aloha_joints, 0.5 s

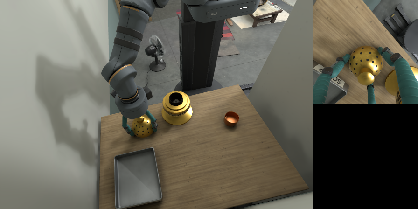R joints 46 -7 67 65 -15 56 -145, 537 -410 13, 0 0 -100, -100 -3 0, 94. Torso joints 764. Base. Camera 871 -307 597, -59 -5 -81, 11 98 -14
[0.808, -0.131, 1.176, 1.137, -0.259, 0.971, -2.533, 0.74, 0.764, 0.000, 0.000, 0.000]

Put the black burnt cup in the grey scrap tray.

[0.809, -0.132, 1.174, 1.145, -0.256, 0.962, -2.530, 0.85, 0.764, 0.000, 0.000, 0.000]
